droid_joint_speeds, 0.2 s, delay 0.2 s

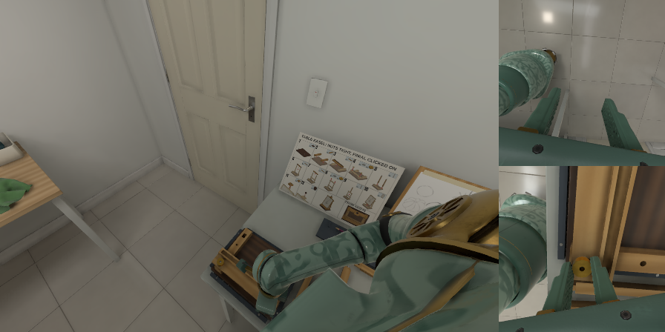R joints 14 45 -68 117 55 -95 -122, 211 -194 78, 0 -1 -100, 61 -79 0, 23. L joints 51 80 -49 118 122 -114 -6, 354 402 368, -1 0 -100, 98 18 -1, 54. Torso joints 470. Base. Head -35 42. Camera 98 -48 765, 61 -43 -67, -57 -82 0

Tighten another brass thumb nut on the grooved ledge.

[-0.37, -0.15, 0.47, -0.01, -0.05, -0.17, 1.81, 1.00, 0.00, 0.00, 0.00, 0.00, 0.00, 0.00, 0.00, 0.51, 0.001, 0.000, 0.000, 0.00, 0.00, 0.00]
